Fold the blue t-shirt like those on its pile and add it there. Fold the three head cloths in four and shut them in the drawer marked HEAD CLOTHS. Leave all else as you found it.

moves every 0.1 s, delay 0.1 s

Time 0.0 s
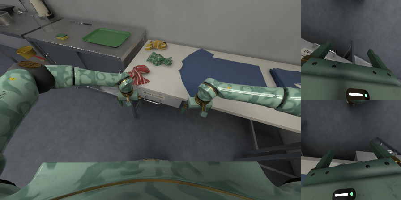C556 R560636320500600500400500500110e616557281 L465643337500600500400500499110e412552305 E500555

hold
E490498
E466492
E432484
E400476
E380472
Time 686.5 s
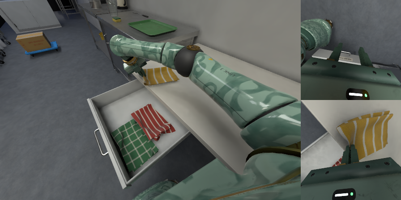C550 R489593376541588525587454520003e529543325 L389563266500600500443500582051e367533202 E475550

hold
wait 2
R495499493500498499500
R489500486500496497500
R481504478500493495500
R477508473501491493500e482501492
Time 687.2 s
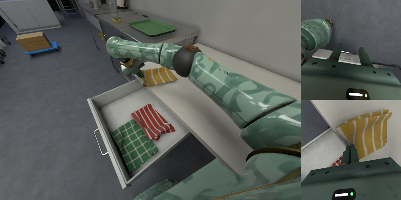C550 R484594371543586528583451525003e526543324 L389563266500600500442500582051e367533202 E475550

R475511472501490493500
R475514473500490495500
R476521475500491498500
R477526477500492500500
R477528478499493503500
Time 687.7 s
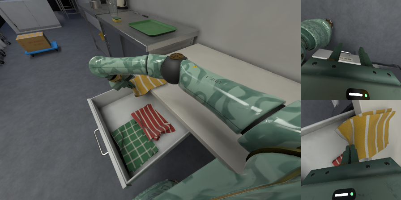C550 R471604358544582536574444538003e516548319 L389564266500600500443500582051e367533202 E475550

R476529478497494506500
R474528478496494510500
R473527478495495513500
R472523479494496514500
R473518480493497514500
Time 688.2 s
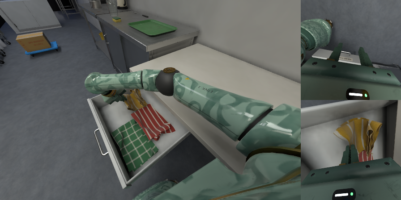C550 R457619346525591533578461549003e513557315 L389563266500600500443500582051e367533202 E475550

R473514481493497515500
R475512482493497515500
R480507486494498512500
R486503490495499509500
R492500495
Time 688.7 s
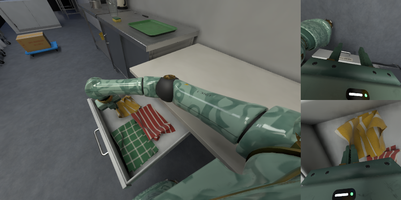C550 R445624338503597523582485555003e514562314 L389564266500600500443500582051e367533202 E475550

R498500498
hold
hold
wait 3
R501495500
R502490501499500500500
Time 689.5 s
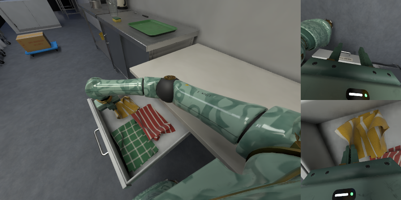C550 R444624338502598522582486555003e514562315 L389564266500600500443500582051e367533202 E475550

R504485503
R505481504499500499500e504487507
R507479504498499499500
R508480505
R508481506498500500500
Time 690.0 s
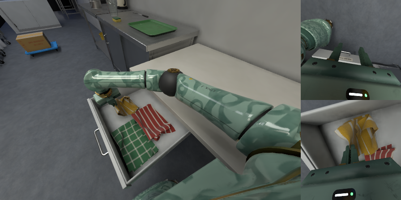C550 R447614340502598520582487556003e517556318 L389563266500600500443500582051e367533202 E475550

R509481506498500500500
R510482506497500500500
R512484508
R512484509498500500500
R512484508497500500500
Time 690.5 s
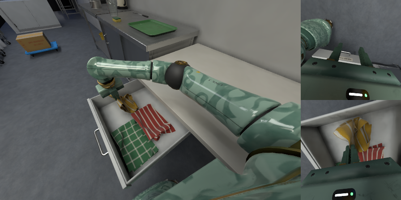C550 R453605344502599516582489556003e523552322 L389563266500600500443500582051e367533202 E475550

R512484508497500501500
R512485508497500501500
R510488506497499501500
R507491504
R504495502
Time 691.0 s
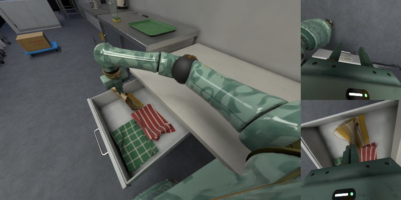C550 R458599347501599511581493558003e528549325 L389563266500600500443500582051e367533202 E475550

R502498501
hold
hold
hold
hold
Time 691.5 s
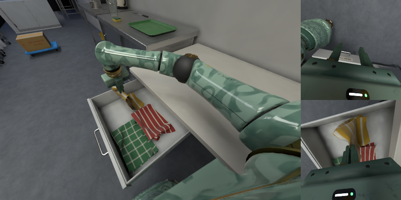C550 R459598348501599511581493558003e528549325 L389563266500600500443500582051e367533202 E475550

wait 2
R497502497
R493505495
R490509493501501499500
R488511492
R487513491501500499500
R487514490501500500500
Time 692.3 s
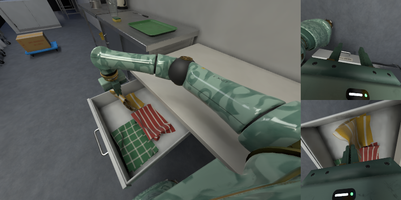C550 R454603345502599512582491557003e522551322 L389563266500600500443500582051e367533202 E475550

R487515491501500501500
R488515491501500503500
R488516491500500503500
R489516492500500504500
R489517492500499504500
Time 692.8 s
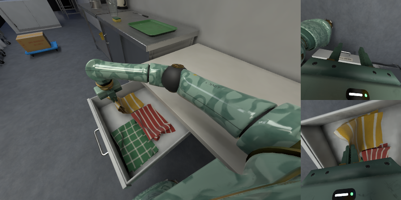C550 R447611340500599513582493557003e518556318 L389563266500600500443500582051e367533202 E475550

R489517492499499505500
R489517492498499506500
R489517492498499508500
R489518492497499509500
R490517493496499508500
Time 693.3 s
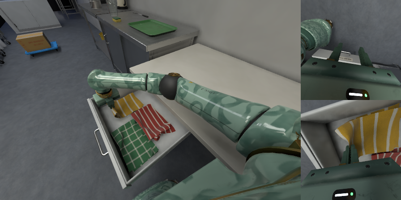C550 R441621336489599510581503558003e518564316 L389563266500600500443500582051e367533202 E475550

R492514494496499507500
R494510495497499506500
R497504497
R499501499
R500499500500500501500
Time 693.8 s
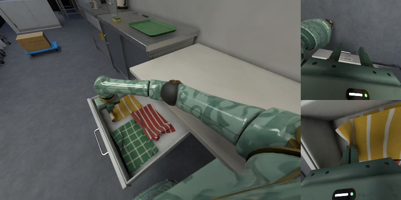C550 R437627334480598505580514559003e519567315 L389563266500600500443500582051e367533202 E475550

hold
hold
R500500499500500500521
hold
hold
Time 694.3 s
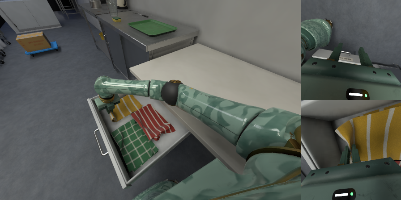C550 R437627334479598505579514559024e519568315 L389563266500600500443500582051e367533202 E475550

hold
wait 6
R498498498498500502500
R495496496497500503500
R494493495496499504500
R493488494496499505500
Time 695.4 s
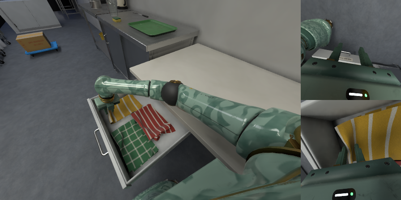C550 R436626333476597502579518559024e519568315 L389563266500600500443500582051e367533202 E475550

R494483495
R496480496
R499479498501500498500e497485505
R501479499502500496500
R503478500502500496500
